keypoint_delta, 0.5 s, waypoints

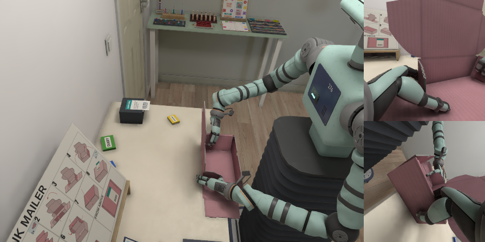R 178 874 909, -33 94 -7, 0 -7 -100, 19, tips 14 32 103, 18 64 105, 3 64 105. L 167 898 709, -13 64 76, 98 18 1, 78, tips 29 5 104, 17 -88 105, 4 -83 105. Base. Camera 907, 4 64 77, 100 -6 0

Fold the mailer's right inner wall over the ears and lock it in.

R498502498499499484499502522t504532482i499478494m500490497 L503504502492503497502502498t484499501i500505502m500499500 B500500500
